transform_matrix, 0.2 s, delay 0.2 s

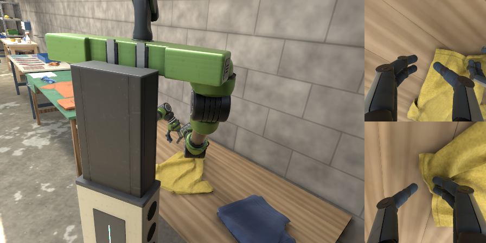R 704 -36 33, 14 -14 -98, -97 20 -17, 30, tips 0 -24 146, 12 23 147, -12 23 147. L 690 130 96, 14 0 -99, 0 -100 0, 32, tips 0 25 146, 12 -24 147, -12 -24 147. Base. Camera -633 -384 850, 87 31 -39, 36 -93 7
right matrix: -0.218 -0.966 0.139 0.704 -0.970 0.198 -0.141 -0.036 0.109 -0.166 -0.980 0.033; gripper: 0.030; thumb: 0.000 -0.024 0.146; index: 0.012 0.023 0.147; middle: -0.012 0.023 0.147
left matrix: 0.991 0.001 0.137 0.690 0.001 -1.000 -0.004 0.130 0.137 0.004 -0.991 0.096; gripper: 0.032; thumb: 0.000 0.025 0.146; index: 0.012 -0.024 0.147; middle: -0.012 -0.024 0.147
base: 0.000 0.000 0.000

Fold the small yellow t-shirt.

right matrix: -0.273 -0.954 0.125 0.700 -0.961 0.265 -0.076 -0.055 0.039 -0.141 -0.989 0.066; gripper: 0.032; thumb: 0.000 -0.025 0.146; index: 0.012 0.024 0.147; middle: -0.012 0.024 0.147
left matrix: 0.991 0.002 0.134 0.689 0.003 -1.000 -0.004 0.130 0.134 0.005 -0.991 0.097; middle: -0.012 -0.023 0.147
